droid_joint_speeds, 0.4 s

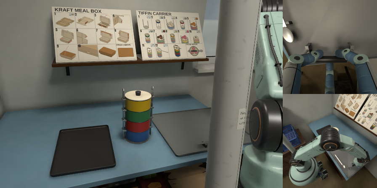R joints 34 39 92 6 43 1, 436 -311 85, 0 0 -100, 77 -64 0, 27, tips 0 -25 147, 21 10 147, -13 7 149. Torso joints 281. Base. Camera -277 431 545, 88 -31 -37, -32 -95 3

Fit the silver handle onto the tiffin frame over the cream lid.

[-0.01, -0.07, 0.01, -0.01, 0.06, -0.01, 0.92, 0.000, 0.008, -0.005, -0.014, 0.008, -0.003, 0.000, 0.000, 0.000, 0.000, 0.000, 0.000, 0.000]
